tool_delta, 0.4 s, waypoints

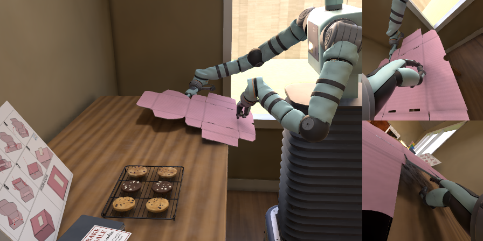R 13 592 1668, -23 90 -37, -48 -44 -76, 0, tips 28 66 80, 23 120 81, 4 33 53. L 231 568 1410, -9 100 -1, 32 2 -95, 0, tips 27 -65 80, 23 -92 102, 4 -34 54. Base. Camera 1378, -1 37 93, 100 3 0

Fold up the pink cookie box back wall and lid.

R500500500t500500500i499500499m500500500 L430516490510454490500t500500500i501500500m500501501
